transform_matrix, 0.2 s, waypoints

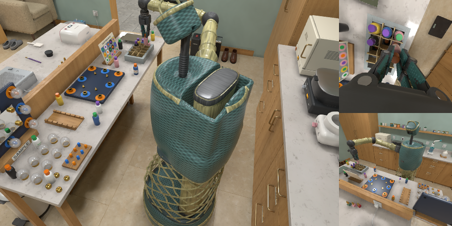R 753 -491 166, 0 0 -100, -92 -38 0, 18. Base. Camera -458 755 1015, 43 -57 -70, -78 -63 2
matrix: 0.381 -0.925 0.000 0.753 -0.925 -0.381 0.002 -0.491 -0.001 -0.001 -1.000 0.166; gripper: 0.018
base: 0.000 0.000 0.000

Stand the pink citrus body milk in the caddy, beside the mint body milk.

matrix: 0.381 -0.924 -0.001 0.753 -0.924 -0.381 0.002 -0.490 -0.002 0.000 -1.000 0.146; gripper: 0.012
